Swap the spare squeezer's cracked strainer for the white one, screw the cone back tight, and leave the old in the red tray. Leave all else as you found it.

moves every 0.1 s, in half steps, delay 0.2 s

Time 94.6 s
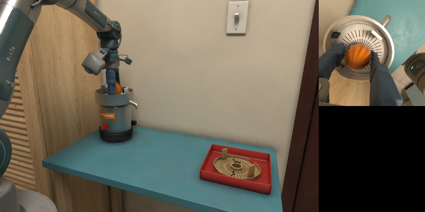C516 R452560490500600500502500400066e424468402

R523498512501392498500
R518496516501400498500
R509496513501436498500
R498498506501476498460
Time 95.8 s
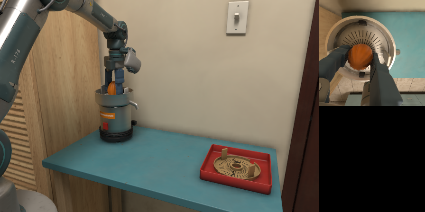C516 R456560493500600500571500429055e427471406

R477500492501608503500
R476500497501608503500
R476500501501610503500
R478498505501610503500
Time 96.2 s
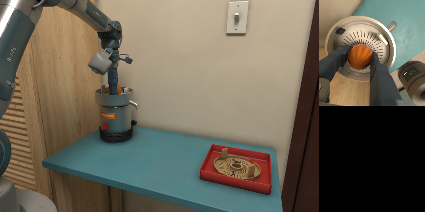C516 R451560492501600500499500400055e425468403

R479498510502608504500
R481498514503608502500
R486498517503610502500
R491498518503602502512
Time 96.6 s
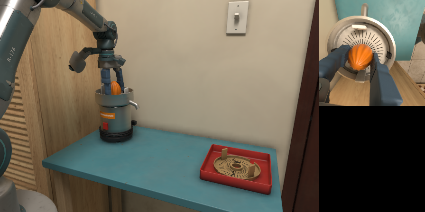C516 R446560494501600499428500431055e423469404

R495498511503564502500
R499498502504524500500
hold
hold
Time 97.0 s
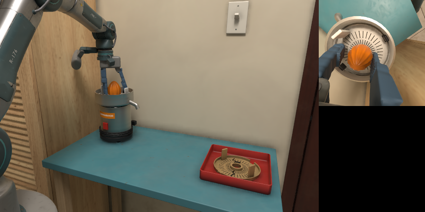C516 R445560497500600499402500482067e422471407

R497498498500500500500
R495498497500494500500
R499498487500456500500
R506498475500416500500
